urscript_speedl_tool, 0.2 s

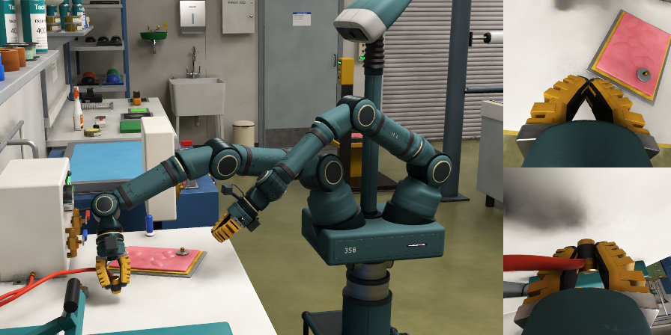R -343 661 1549, 19 83 -53, 96 -5 27, 19. L -93 594 1717, -74 66 -15, -20 0 98, 0. Camera 717, 0 23 97, 100 0 0

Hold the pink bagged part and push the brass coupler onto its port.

speedl(in_tool([0.095, 0.106, -0.106, -0.22, -0.07, -0.58]), a=5) # right
rq_move(243) # right
speedl(in_tool([0.000, 0.000, 0.000, 0.00, 0.00, 0.00]), a=5) # left
rq_move(255) # left
